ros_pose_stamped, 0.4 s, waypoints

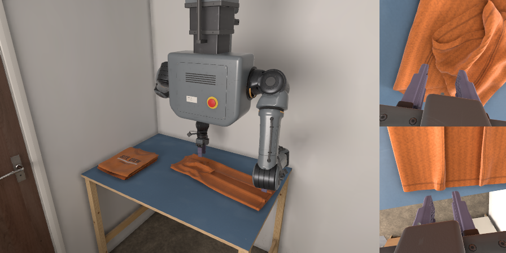R 233 -210 92, 0 0 -100, 100 0 0, 30. L 398 276 90, 0 1 -100, -99 -12 -1, 45. Base. Camera -930 -501 892, 78 51 -37, 54 -84 -1
right_pose: {position: {x: 0.2334, y: -0.2104, z: 0.0924}, orientation: {x: 0.708, y: 0.706, z: 0.000, w: 0.000}}
right_gripper: {position: 0.0302}
left_pose: {position: {x: 0.3976, y: 0.2765, z: 0.0901}, orientation: {x: -0.748, y: 0.664, z: 0.001, w: 0.005}}
left_gripper: {position: 0.0453}
base: {forward: 0.0000, left: 0.0000, turn_left: 0.000}

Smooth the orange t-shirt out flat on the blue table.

right_pose: {position: {x: 0.2332, y: -0.2105, z: 0.0923}, orientation: {x: 0.708, y: 0.706, z: 0.000, w: 0.000}}
left_pose: {position: {x: 0.3823, y: 0.2500, z: 0.0584}, orientation: {x: -0.887, y: 0.463, z: -0.001, w: 0.003}}
left_gripper: {position: 0.0343}
base: {forward: 0.0001, left: 0.0000, turn_left: 0.000}
